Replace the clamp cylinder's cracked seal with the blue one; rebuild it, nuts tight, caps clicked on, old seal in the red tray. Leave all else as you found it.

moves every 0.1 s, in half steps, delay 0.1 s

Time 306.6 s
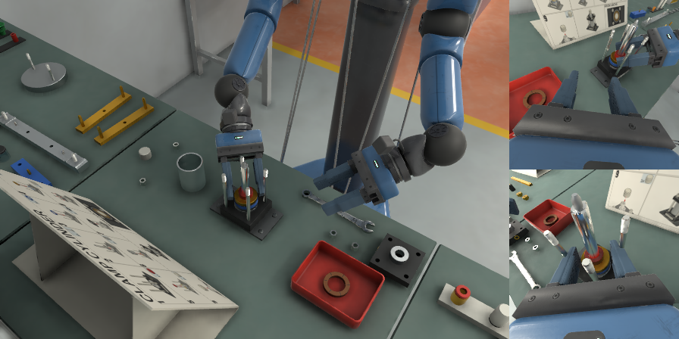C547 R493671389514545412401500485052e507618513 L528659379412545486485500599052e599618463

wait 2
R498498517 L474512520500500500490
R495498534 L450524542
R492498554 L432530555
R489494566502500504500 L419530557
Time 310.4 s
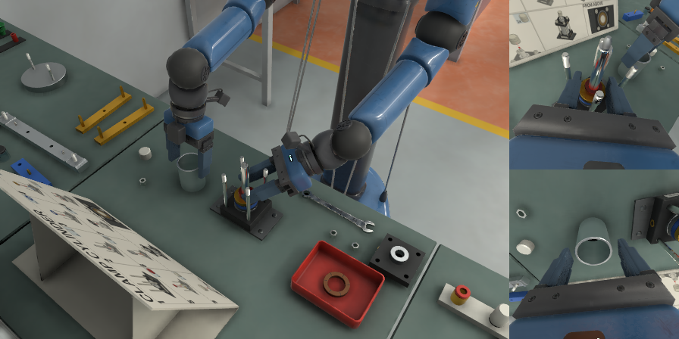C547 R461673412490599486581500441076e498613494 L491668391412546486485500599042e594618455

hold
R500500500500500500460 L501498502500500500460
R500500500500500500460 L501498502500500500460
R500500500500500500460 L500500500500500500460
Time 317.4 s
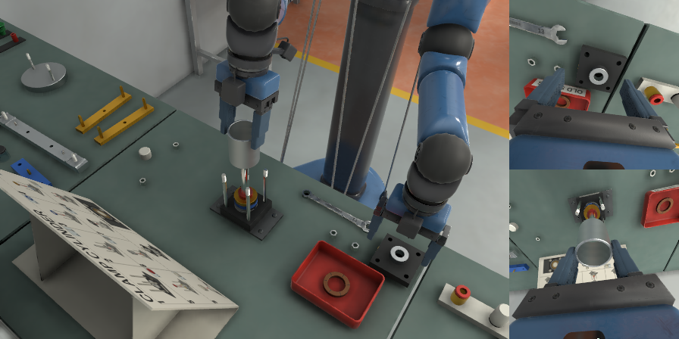C547 R492631390490599486581500441056e506603473 L566675361497600497582501442094e591616439

hold
L500498500500500500500
hold
L500500500
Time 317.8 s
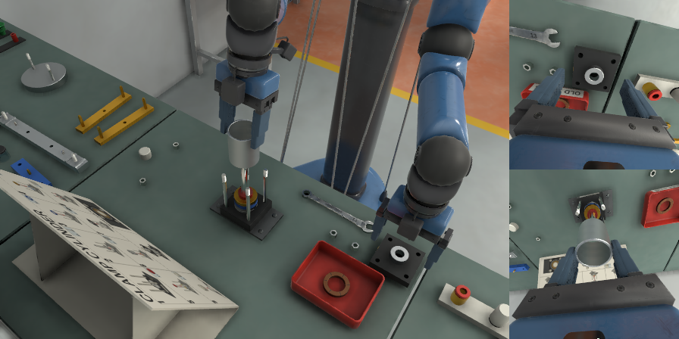C547 R492631391490599486581500441056e506603473 L566675360498600498581500442094e591616438

L500508500
L499518503
L498524501
L500526500
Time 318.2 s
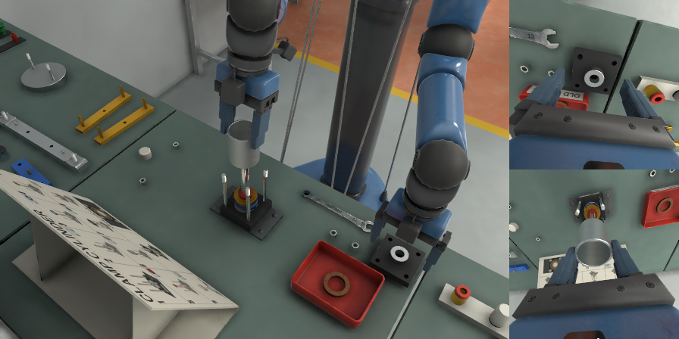C547 R492631391490599486581500441056e506603473 L566679361498600498581500442094e591616438

L500526500
L500526500
L500522500
L500516500
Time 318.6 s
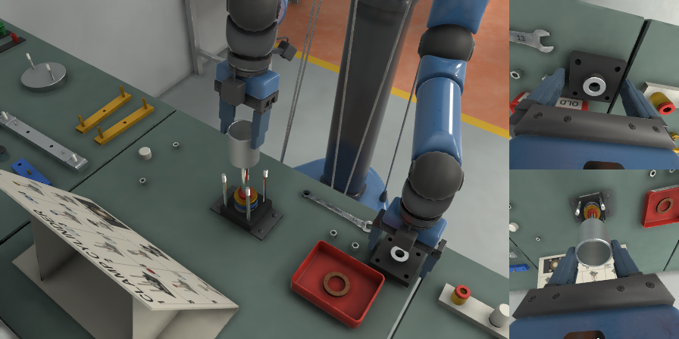C547 R492631391490599486581500441056e506603473 L566684361498600498581500442094e591616438

L500508500
hold
L501500502
L501500502498500501460
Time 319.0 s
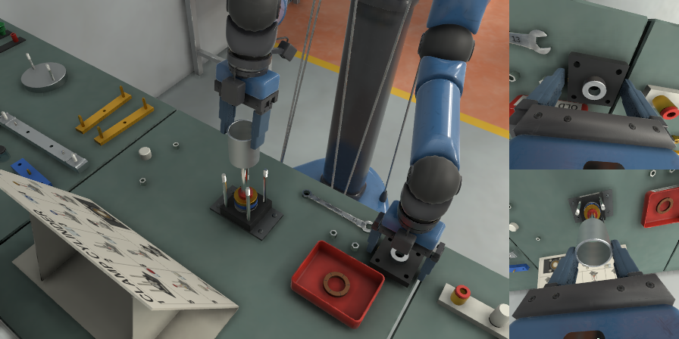C547 R492631391490599486581500441056e506603473 L566686361498600498581500442094e591615438

L500500500498500501460
L500500500500500500460
hold
L500498500500500500460
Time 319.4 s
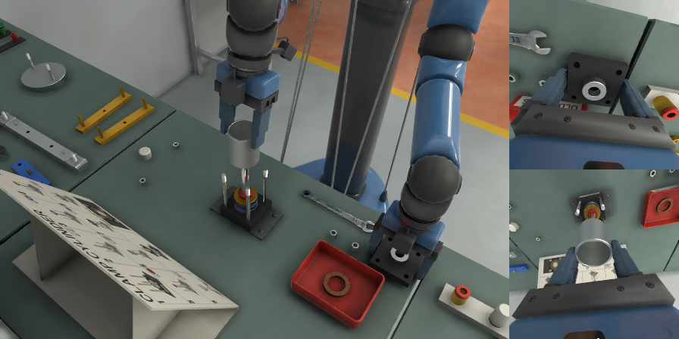C547 R492631391490599486581500441056e506603473 L566686361498600497581500442080e591616438

L500498500500500500490
L500498500500500500490
L500498500500500500490
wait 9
R500518500 L500496500
R500540500
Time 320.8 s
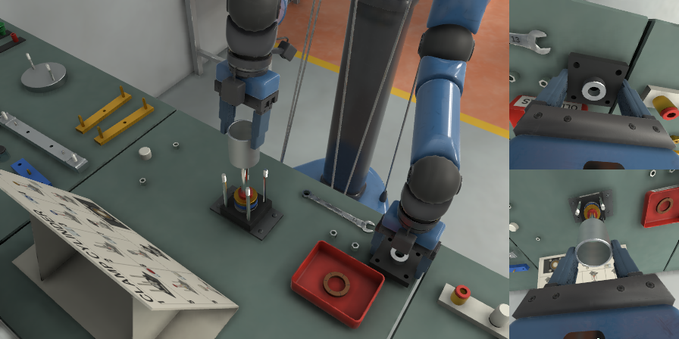C547 R492633390490599486581500441056e506603473 L566686360498600497581500442080e591616438

R500556500
R501564502 L501498502
R501568502
R500564500
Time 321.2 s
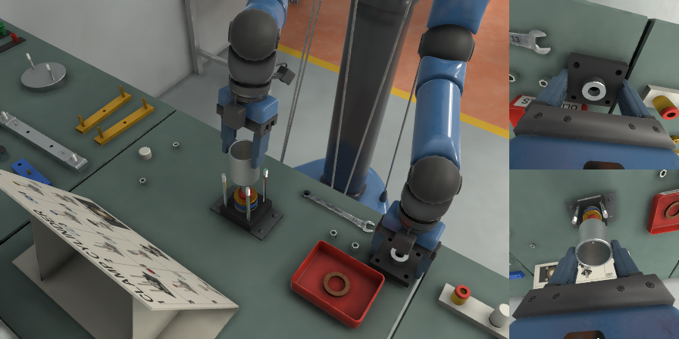C547 R492647390490599487581500441056e506605476 L566686360498600497581500442080e591616438

R501556502
R501542502
R500522500
hold
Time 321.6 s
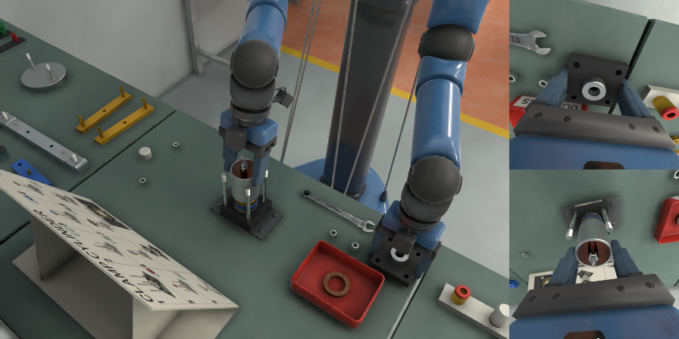C547 R492657390490599486581500441056e506606477 L566686360498600497581500442080e591616438

hold
hold
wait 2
R501504502
R501510502
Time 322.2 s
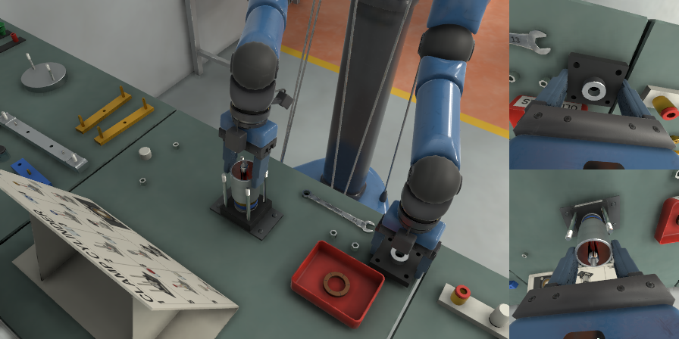C547 R492657390490599486581500441056e506606478 L566686361498600497581500442080e591616438

R501516502
R501516502
R501514502
R498512501
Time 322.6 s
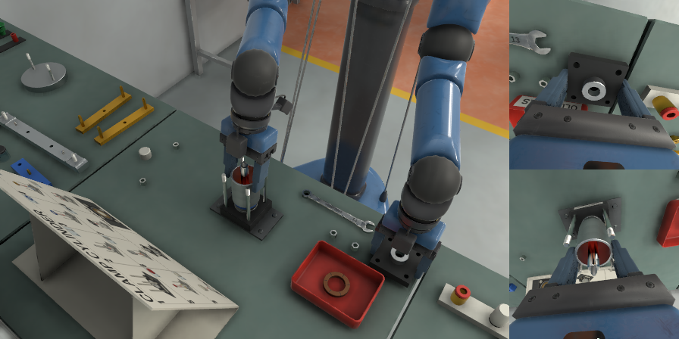C547 R492661390490599486581500441056e506606478 L566686360498600497581500442080e591616438

hold
hold
R500500500
hold
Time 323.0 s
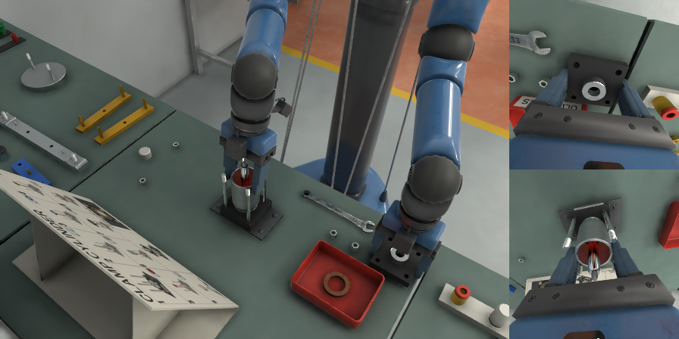C547 R492662390490599486581500441056e506606478 L566686360498600497581500442080e591616438

hold
R501498502
hold
R501498502
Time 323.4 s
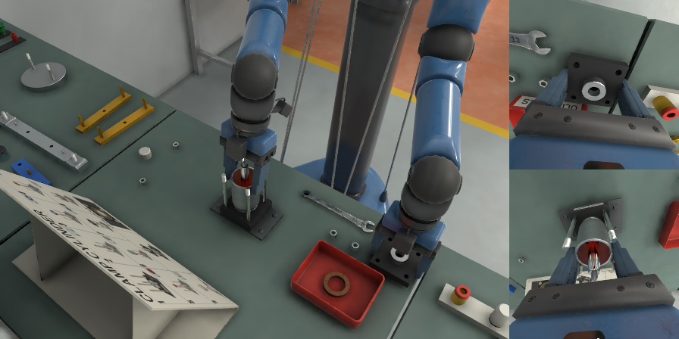C547 R492662390490599486581500441056e506606478 L566686361498600497581500442080e591616438

hold
hold
R499504503
R500508504
R499512503
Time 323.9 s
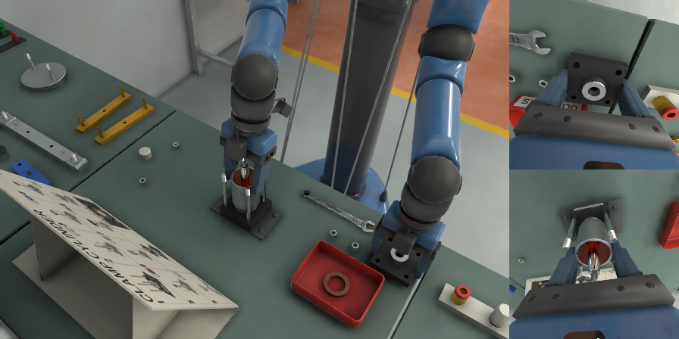C547 R492662390490599486581500441056e506607478 L566686360498600497581500442080e591616438

R501514502
R501512502
R501510502
R499506503
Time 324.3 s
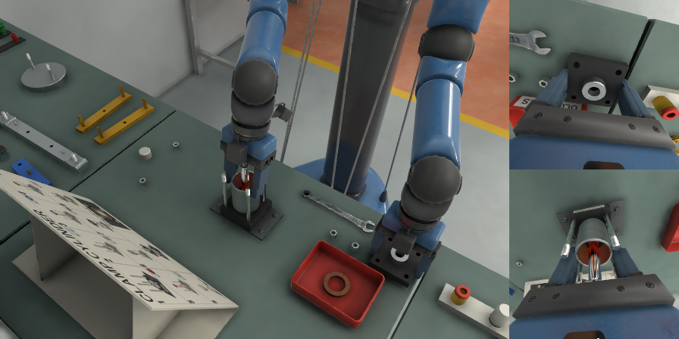C547 R492666391490599486581500441056e506607478 L566686360498600497581500442080e591616438

hold
hold
R501500502500500500514
hold
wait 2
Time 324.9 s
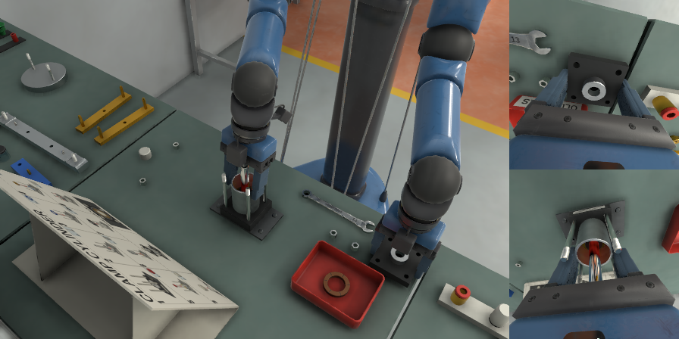C547 R492666391490598486581500441056e506607479 L566686361498600497581500442080e591616438

hold
hold
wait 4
R499498498
hold
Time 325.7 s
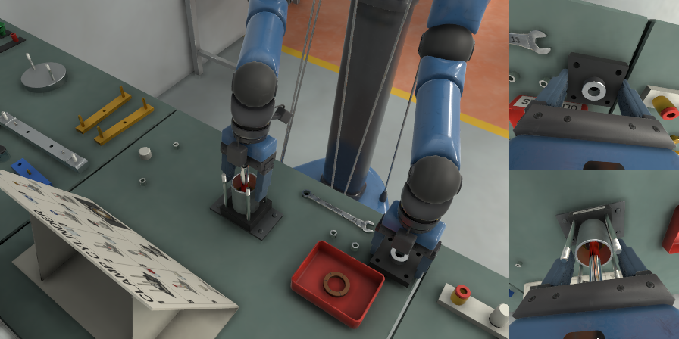C547 R492666391490599486581500441070e506607478 L566686361498600497581500442080e591616438

hold
hold
R499472503 L493480504
R499442503 L484462508
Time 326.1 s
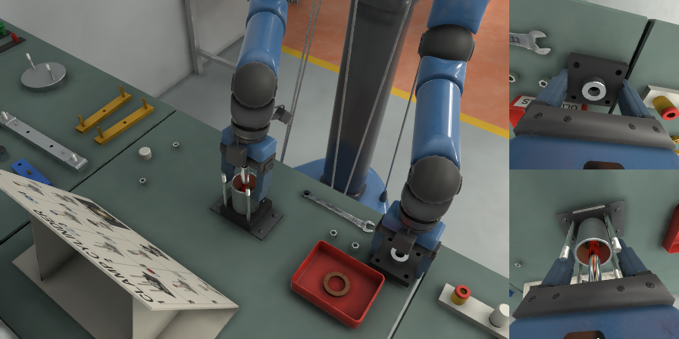C547 R492664390490599486581500441070e506607478 L566684361498600497581500442080e591616438

R499422503 L465448516
R493412504 L448438525
R473412509502500499500 L431432531
R455424517504500498460 L419432535
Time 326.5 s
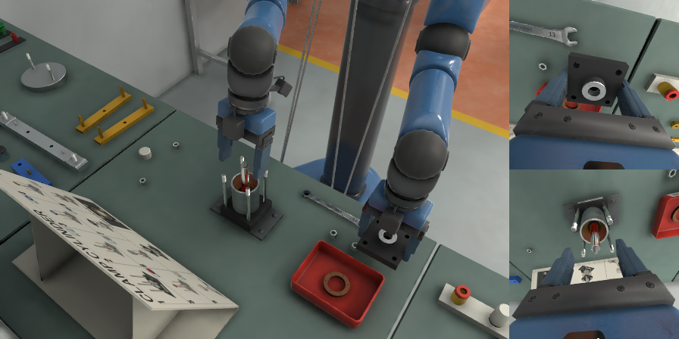C547 R490645392490599486581500441070e505606477 L555671365498600497581500442080e589616440

R433458523505500497460 L413432536
R419494531507498496460 L409432538
R414534533506498495464 L407430539
R414562533506500495500 L407430539500502500500
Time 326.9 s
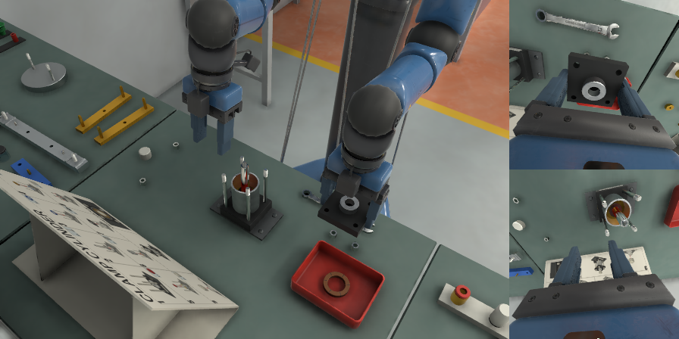C547 R473643397493599490581500442033e498605478 L535656374498600497581500442080e582615439

R415576532507500496500 L411430537499502503500
R417578531505500497500 L414432538
R417580531505500497500 L414440538497500506500
R415582532505498497500 L409452538493500508500
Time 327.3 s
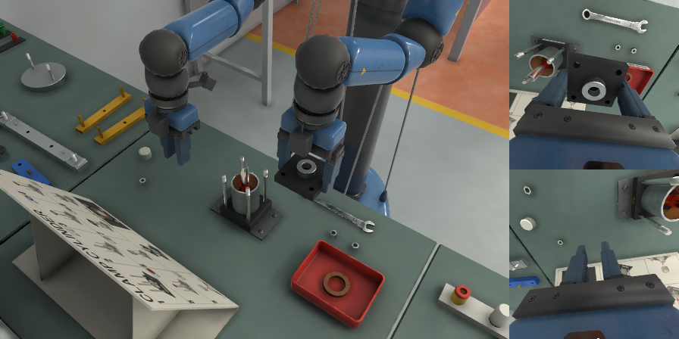C547 R454661405497600495581500442026e490605480 L516642382496600495581500441080e573612436

R417578531505498497500 L409474538499500503500
R423572529505500497500 L413498536506500495500
R435562522504500498500 L426514531506500495500
R450548517502500499500 L443520525504500498500
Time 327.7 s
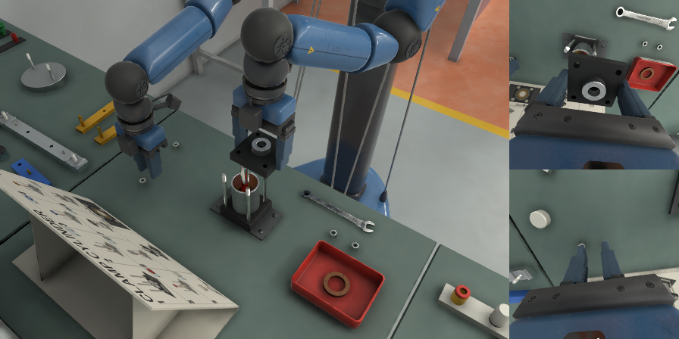C547 R437678411500600500582500442026e480599476 L497641390498600496581500441080e561607435

R473524509 L471512513
hold
hold
hold
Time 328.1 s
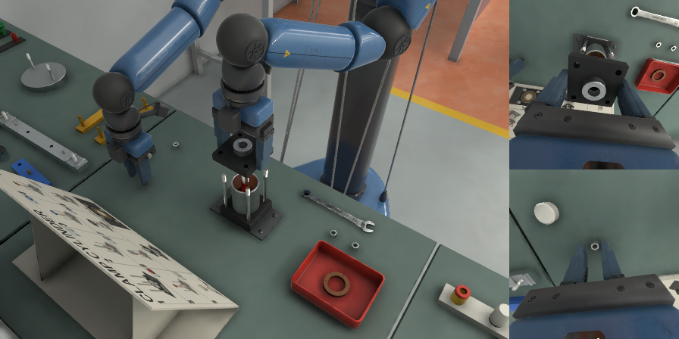C547 R433681412500600500582500442026e477597475 L493643391498600497581500441080e559606435

hold
hold
R499502498
hold
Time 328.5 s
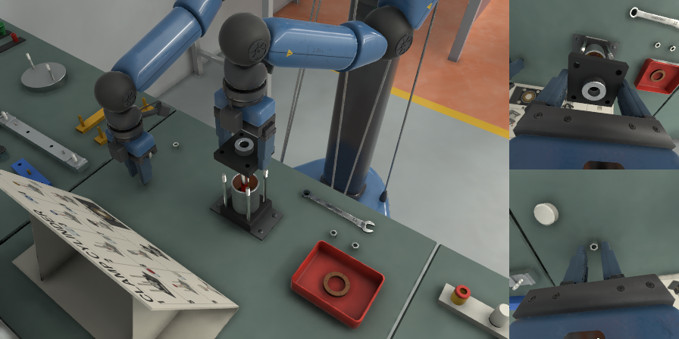C547 R434681412500600500582500442026e477597475 L493643391498600497581500441080e559606435

hold
hold
R501510502
R500522500
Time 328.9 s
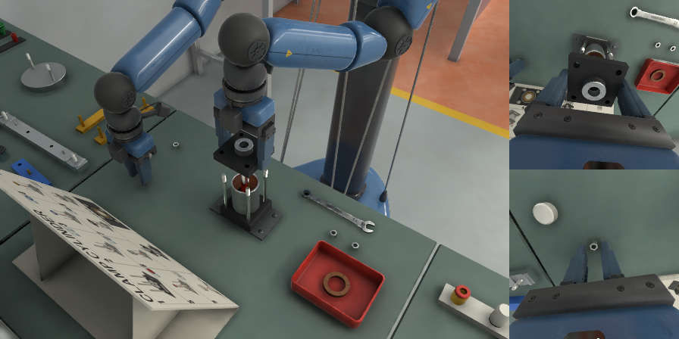C547 R434682412500600500582500442026e477596474 L493643391497600497581500441080e559606435

R500526500
R500522500
R501514502
L501498502
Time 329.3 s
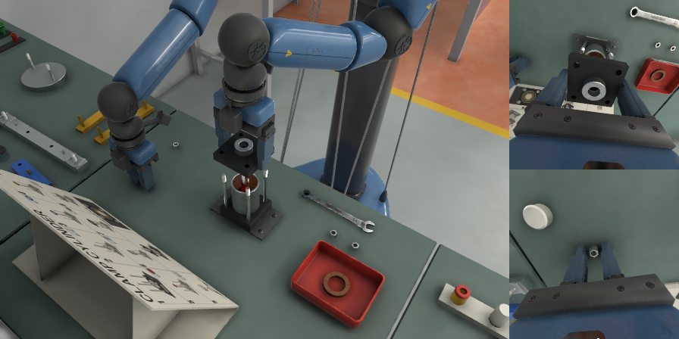C547 R433687412500600500582500442026e475593471 L493643391498600497581500441080e559606435

hold
R501498502500500500474
hold
hold
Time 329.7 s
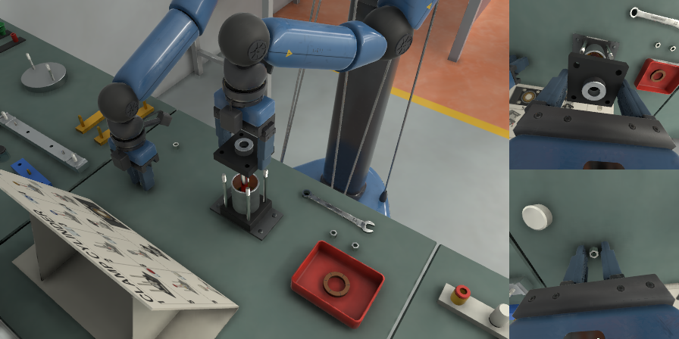C547 R434687412500600500582500442026e475593471 L493643392497600497581500441080e559606435

hold
hold
hold
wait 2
L500508500
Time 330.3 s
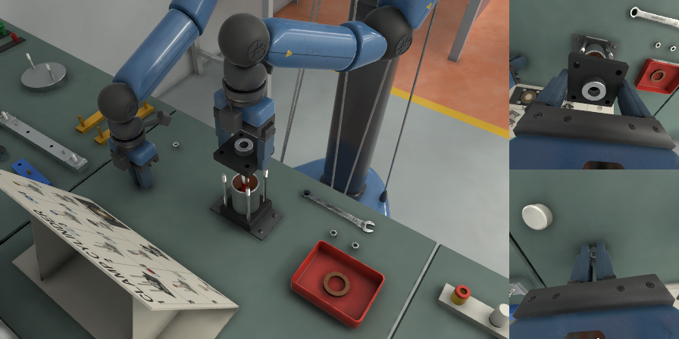C547 R434687412500600500582500442012e475593471 L493643391498600497581500441080e559606435

L500518500
L501528502
L501536502
L501536502
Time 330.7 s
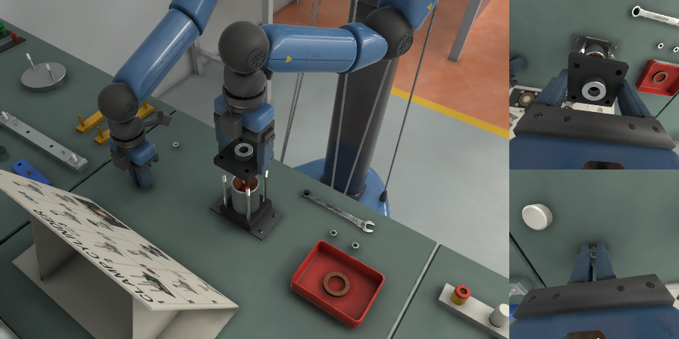C547 R434687412500600500582500442012e475593471 L493648391498600497581500441080e560607435

L501530502
L500520500
L500514500
hold
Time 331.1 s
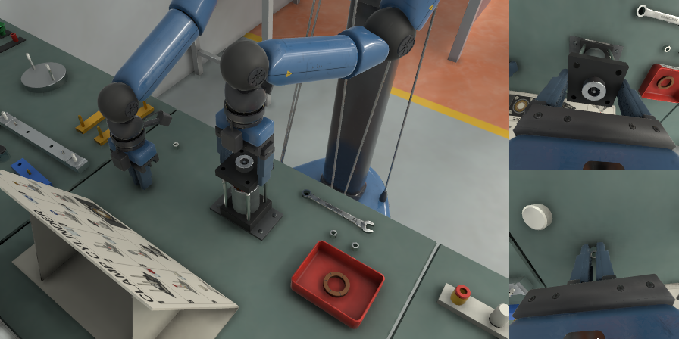C547 R434687412500600500582500442012e475593471 L493655391498600497581500441080e561607436

hold
hold
L501506502
L501514502
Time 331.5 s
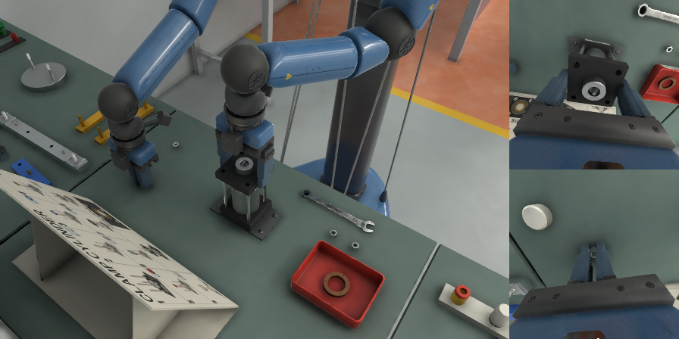C547 R434687412500600500582500442012e475593471 L493656391497600497581500441080e561608436

L501516502
L500518500
L500518500
L502512499
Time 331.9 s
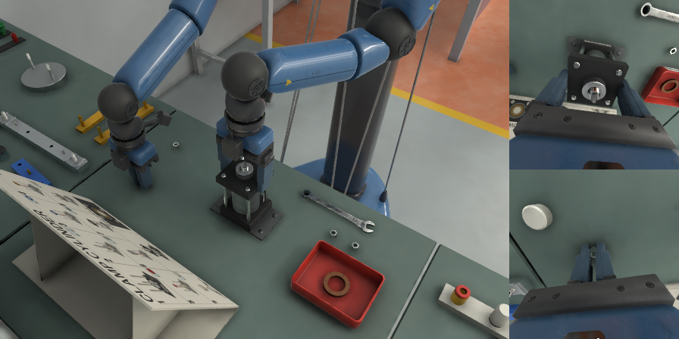C547 R434687412500600500582500442012e475593471 L493660392498600497581500441080e561608436

L503504501
L501500502
hold
hold
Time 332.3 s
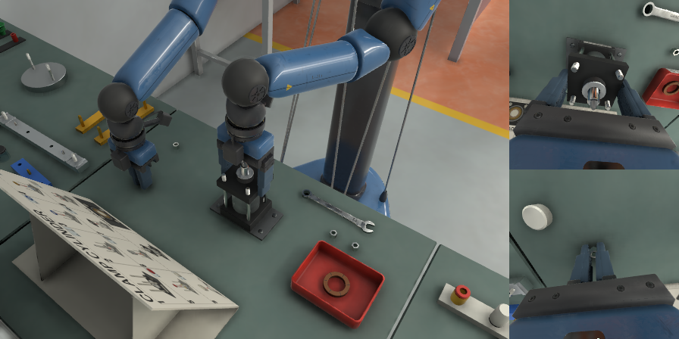C547 R434687412500600500582500442012e475593471 L493662391498600497581500441080e562608436

L500498500500500500514
hold
hold
hold
hold
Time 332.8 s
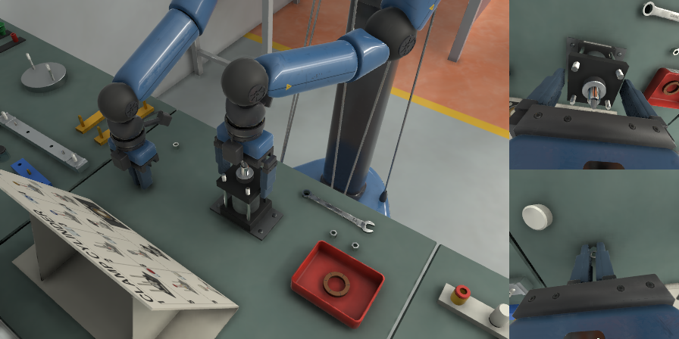C547 R434687412500600500582500442012e475593471 L493662391498600497581500441094e562608436

hold
hold
hold
L501502502
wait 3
R508484498500494500500 L500474500
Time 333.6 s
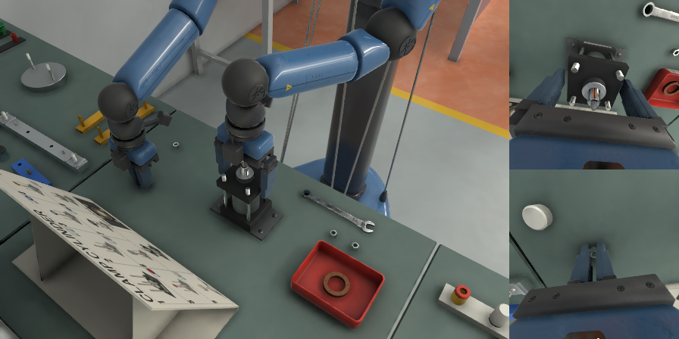C547 R434687412500600500582500442012e475593471 L493662392498600497581500441094e562608436

R518466495500484500500 L502446499
R536452495500470500500 L508428498
R554444492500454500500 L520420494500498500460
R575440488500436500500 L539426484498498501460
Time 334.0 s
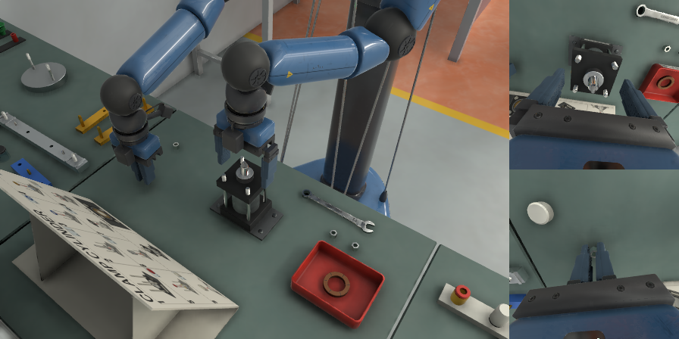C547 R439679411500600499590500457012e482601477 L494650391497600497581500441094e561608435

R588438484502424499500 L560440476496498505460
R596438482502418499500 L578468469495496507500
R601436482502416499500 L589496463496494505460
R599438483500418500500 L585526463501494497460
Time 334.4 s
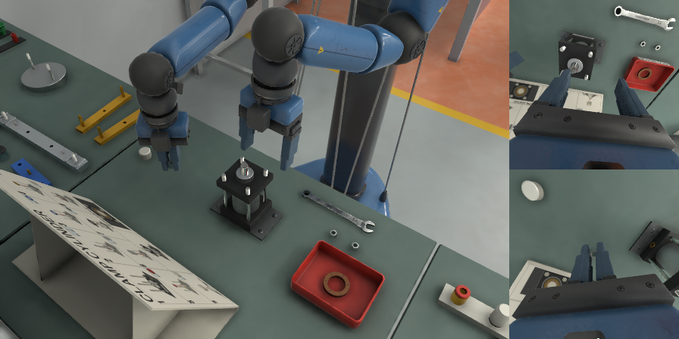C547 R459665407500600500599500514012e493606481 L508639385493600494583502444061e571611436

R595442483500418500500 L577552467507496492472
R593452484502420499500 L572574470509496491500
R593464484502426499500 L570586470505496493500
R582480485502438499500 L569588471503496496500
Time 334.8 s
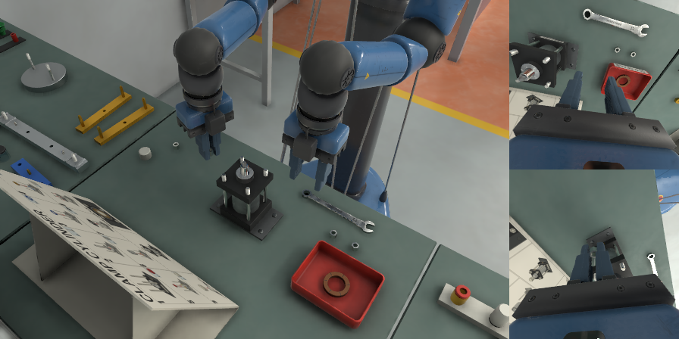C547 R480653404499600500572501569012e501607480 L525652378498600498585501447027e579614437

R563490488501452497500 L568586474501494497500
R535496493499472498500 L567584472499494498500
R511498499 L565580473500496500500
L553566480500496500500
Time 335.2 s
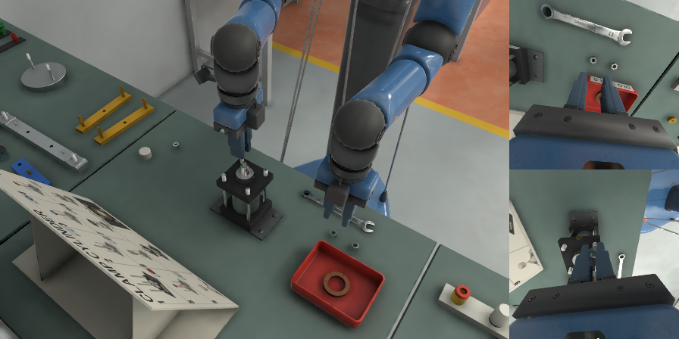C547 R491651401500600500548500587012e504607479 L541672372500600500587500450026e585615439

L537550485
L520526492
L507506496
hold
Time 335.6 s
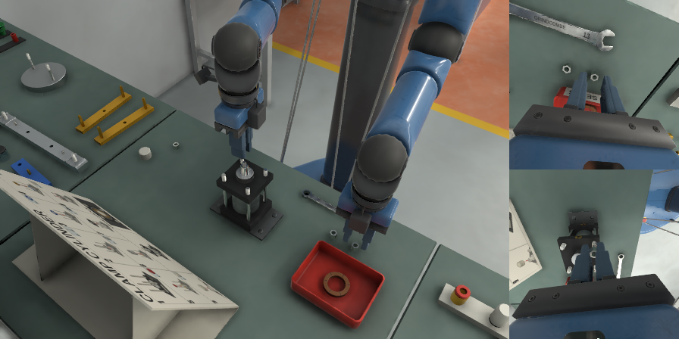C547 R491651401500600500549500587012e504607479 L548681369500600500587500451026e586615439

hold
hold
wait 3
L498500501
hold
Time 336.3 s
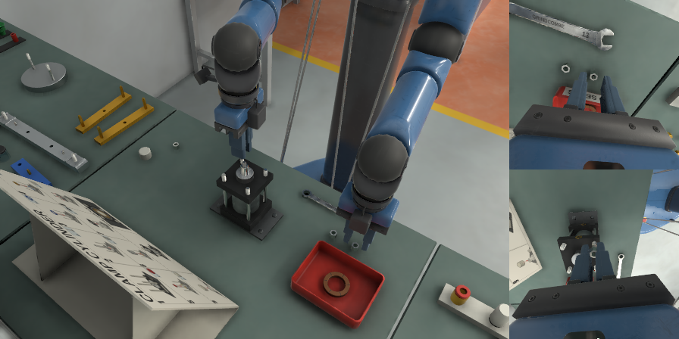C547 R491651401500600500549500587012e504607479 L548681369500600500587500451026e586615439

hold
hold
R500508500 L500512500
R500518500 L500524500502498499500
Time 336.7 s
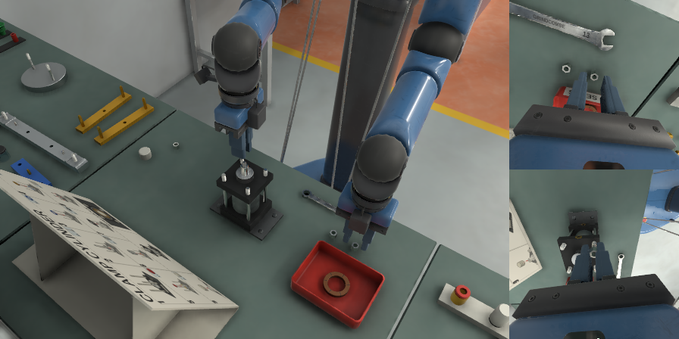C547 R491652401500600500549500587012e504607479 L547682369500600499587500451026e586615439

R501520502 L500526500
R500518500 L500522500500500500474
R500516500 L501512502
R500512500 L500504500
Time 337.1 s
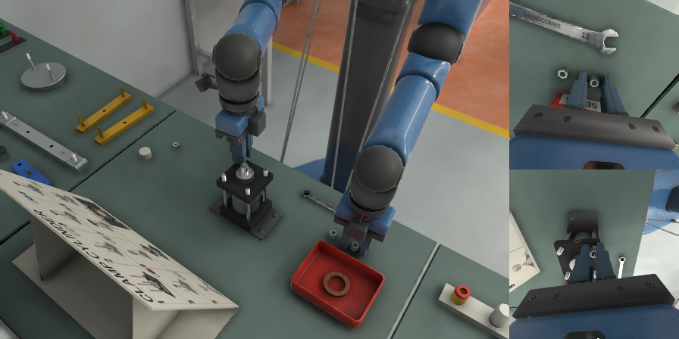C547 R491656401500600500549500587012e504607480 L547687369500600500588500452026e586615438

L500500500
hold
hold
hold
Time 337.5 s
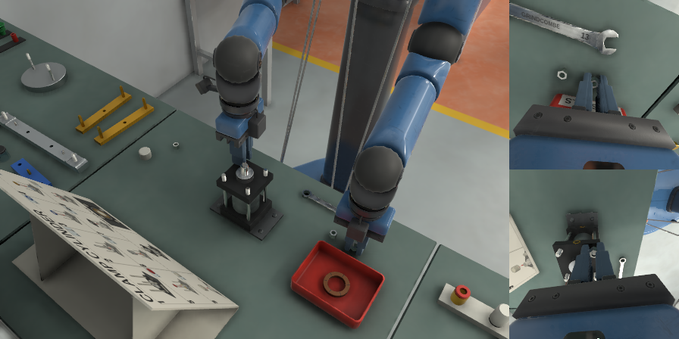C547 R491657402500600500549500587012e504607480 L547687369500600500588500452012e586615438

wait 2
R500502500500548500500
R500502500500596500500
R500502500500612500500
R500502500500612500500
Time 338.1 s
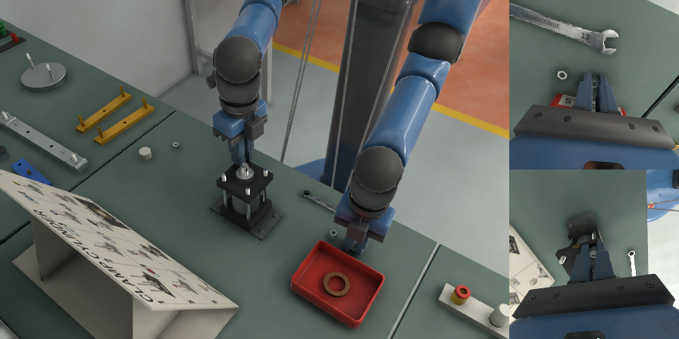C547 R491657402500600500583500556012e504607480 L547687369500600500588500452012e586615438

R500502500500612500500
R500502500500614500500
R502502499500614500500
R502502499500614500500
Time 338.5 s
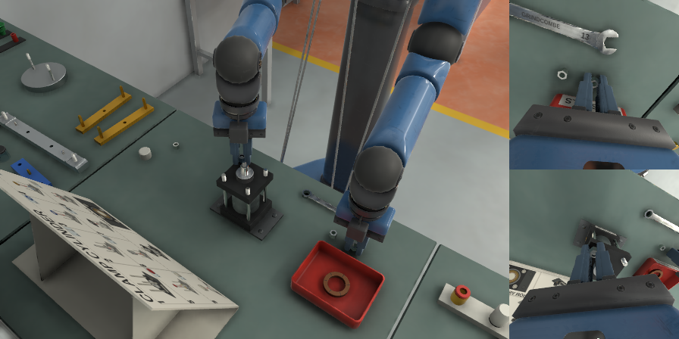C547 R491657402500600500596500473012e504607480 L547687369500600500588500452012e586615438

R502502499500614500500
R502502499500606500510
R502502499500564500506
R502502499500522500500
